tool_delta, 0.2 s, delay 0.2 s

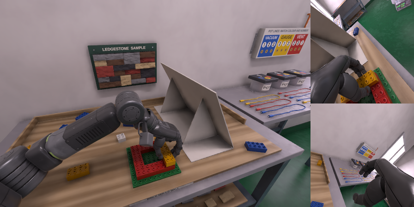R 381 69 261, 20 85 48, 33 -52 79, 51, tips 15 14 124, 24 79 125, 7 80 125, -10 40 66, -21 39 60. L 39 367 320, 2 100 1, -96 2 -29, 29, tips 15 -23 124, 24 -67 126, 7 -67 126, -10 -43 56, -22 -42 51. Base. Camera 429, 0 48 88, 100 1 0

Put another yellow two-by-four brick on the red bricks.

R500500500500500500501t500500500i499500500m500501500r500500499l501500500 L499502478496500499513t500507500i500490500m500489500r500502503l501502502 B500500500
